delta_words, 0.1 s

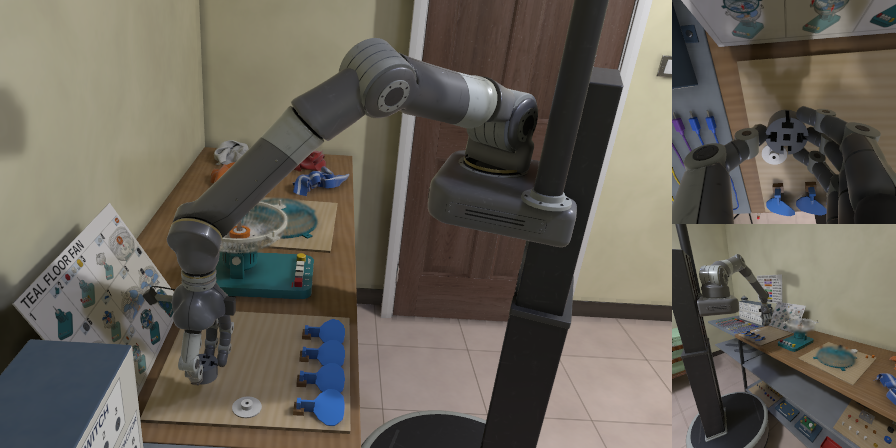R -215 718 889, -1 100 -1, 14 1 99, 48, tips 0 -33 175, 30 24 176, 0 38 179, -30 24 177. Base. Camera 805, 2 42 91, 100 -6 0

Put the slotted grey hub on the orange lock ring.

R up 34 away 53 ccw 1 close 15t500521494i500495499m500476495r500494498 B500500500
